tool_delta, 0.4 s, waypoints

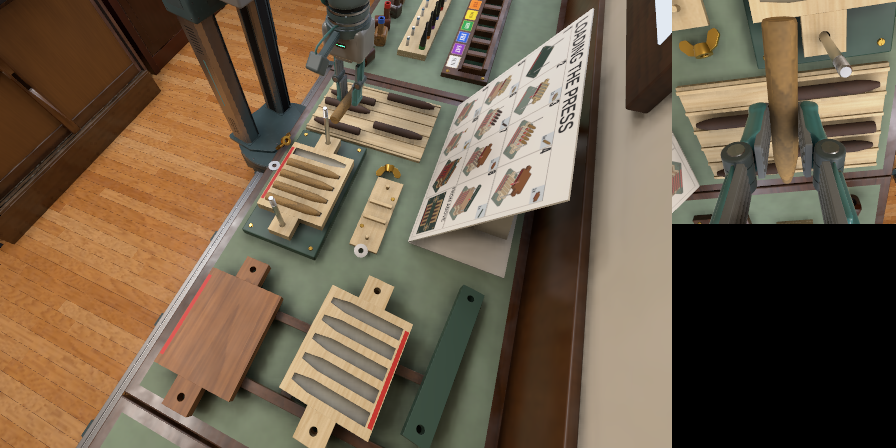R 9 404 485, 1 100 0, -88 1 48, 18. Base. Camera 580, -4 89 45, 100 4 0

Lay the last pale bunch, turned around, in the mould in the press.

R568537528499500606498 B500500500
